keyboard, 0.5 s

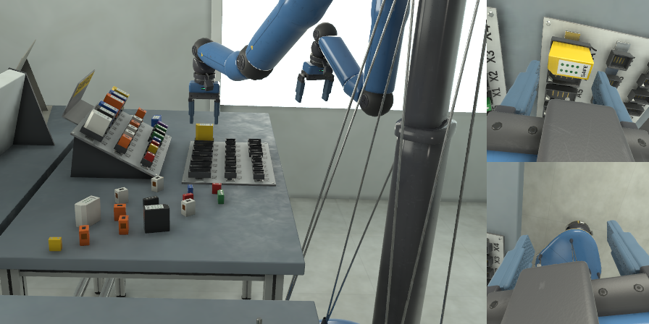R 251 445 1907, -9 98 18, 92 2 39, 94. L -109 499 1769, 0 100 0, 100 0 3, 68. Base. Camera 588, 1 34 94, 100 -4 0

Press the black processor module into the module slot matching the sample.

L> a13 r8 s125 q3 z4
